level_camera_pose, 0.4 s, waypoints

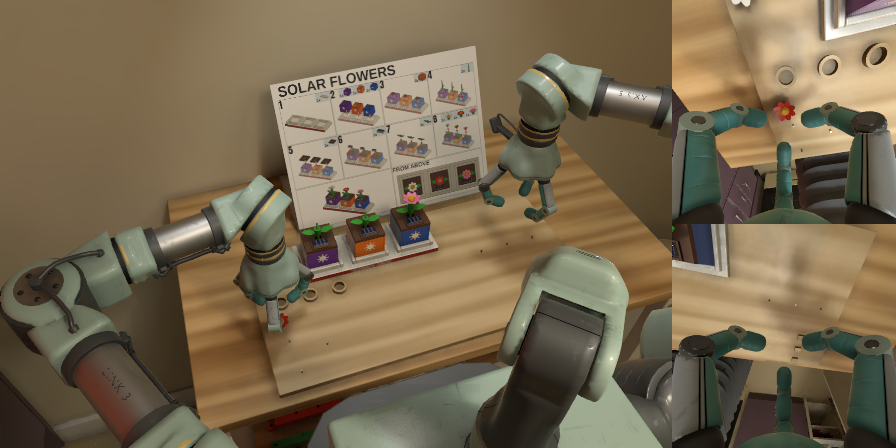R 293 699 700, 0 100 0, 100 0 -5, 44, tips 0 -30 132, 26 15 133, -26 15 132. L -123 784 550, 0 100 0, 82 0 57, 42, tips 0 29 133, 25 -14 133, -25 -14 133. Base. Camera 847, -2 73 69, 100 3 0
R573675425500600500600500495044t500500500i500500500m500500500 L469696388500600500582500557042t500500500i500500500m500500500 B500500500

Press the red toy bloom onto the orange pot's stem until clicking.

Rt500499501i499499500m499499500 L469708388500600500582500557042t500500501i501500500m499500500
